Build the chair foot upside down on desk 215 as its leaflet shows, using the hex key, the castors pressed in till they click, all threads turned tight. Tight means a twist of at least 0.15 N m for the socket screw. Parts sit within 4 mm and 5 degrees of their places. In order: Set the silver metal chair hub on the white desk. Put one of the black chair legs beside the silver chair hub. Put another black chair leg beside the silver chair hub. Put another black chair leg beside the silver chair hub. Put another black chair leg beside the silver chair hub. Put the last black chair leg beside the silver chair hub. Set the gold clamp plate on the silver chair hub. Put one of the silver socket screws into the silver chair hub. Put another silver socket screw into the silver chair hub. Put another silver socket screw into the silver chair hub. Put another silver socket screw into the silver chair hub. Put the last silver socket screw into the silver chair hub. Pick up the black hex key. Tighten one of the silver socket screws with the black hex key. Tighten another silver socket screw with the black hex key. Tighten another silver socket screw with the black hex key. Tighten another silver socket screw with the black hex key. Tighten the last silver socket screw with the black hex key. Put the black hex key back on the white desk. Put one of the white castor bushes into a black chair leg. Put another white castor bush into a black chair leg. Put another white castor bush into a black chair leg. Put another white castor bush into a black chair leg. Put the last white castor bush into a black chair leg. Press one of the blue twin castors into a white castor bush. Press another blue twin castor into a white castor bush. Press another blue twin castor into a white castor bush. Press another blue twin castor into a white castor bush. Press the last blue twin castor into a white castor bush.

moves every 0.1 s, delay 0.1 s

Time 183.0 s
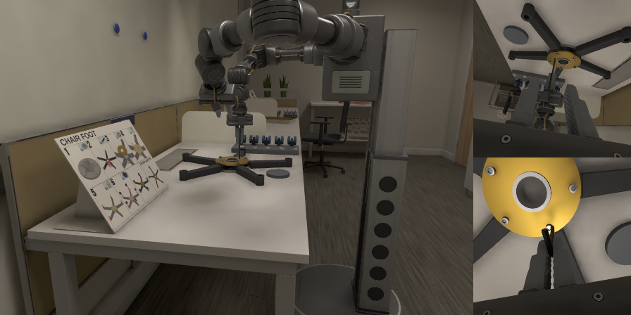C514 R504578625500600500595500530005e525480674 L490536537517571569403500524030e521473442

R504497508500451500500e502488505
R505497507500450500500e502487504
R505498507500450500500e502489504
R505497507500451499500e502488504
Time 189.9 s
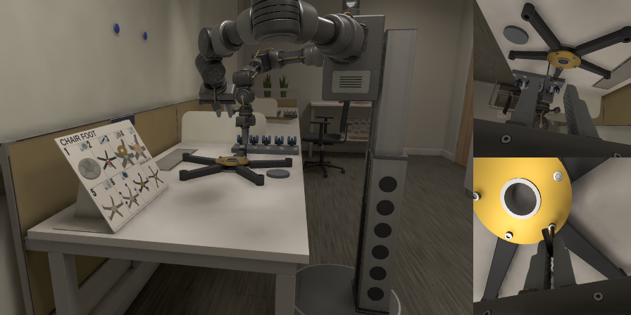C514 R511581640500600500556500583005e532486689 L490536537517571569403500524030e521473442

R502501501500563500500e500500500
R502501501500562500500
R502500500499562500500e501499502
R502500500500562500500e501499502
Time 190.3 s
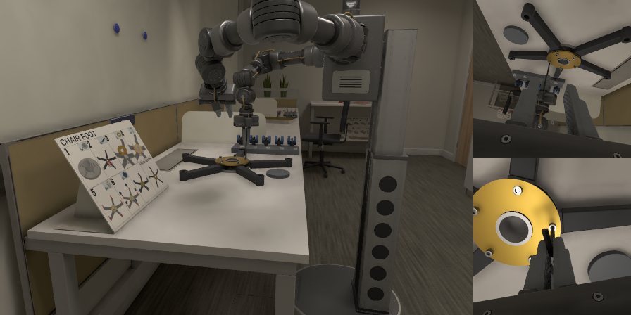C514 R511582640500600500599500515005e533487690 L490536537517571569403500524030e521473442

R502500499499562500500e499496499
R501500499500563500500
R501500498500562500500e500504499
R501501498500561500500e499498499
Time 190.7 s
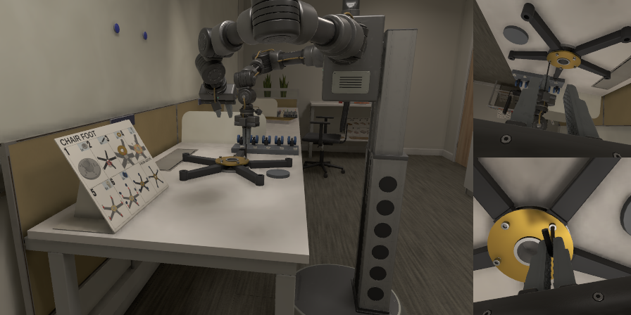C514 R512582640500600500579500439005e533487691 L490536537517571569403500524030e521473442

R501501499499554501500
R500500499499543501500
R500496499500526501500
R499492500500509500500
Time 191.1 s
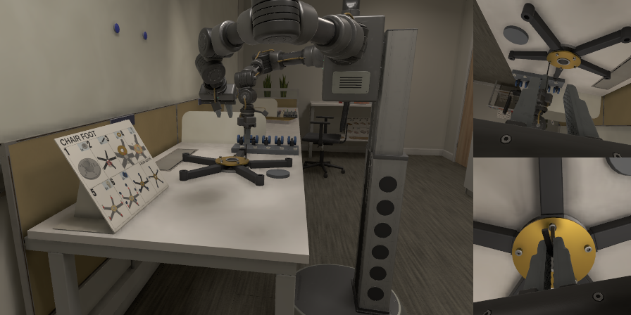C514 R513582639500600500526500403005e533487691 L490536537517571569403500524030e521473442

R499492500500490500500
R499495501500475500500e500491501
R501498501500456500500e498490498
R499498502500443500500
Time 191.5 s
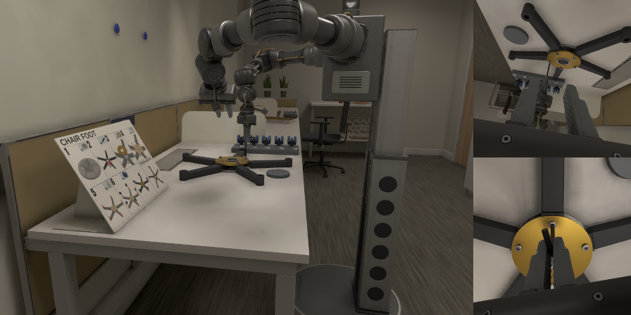C514 R512579639500600500541500409005e533486691 L490536537517571569403500524030e521473442

R499498502500435500500
R498497501500434500500e498488497
R498498501500433500500
R498498500500433500500
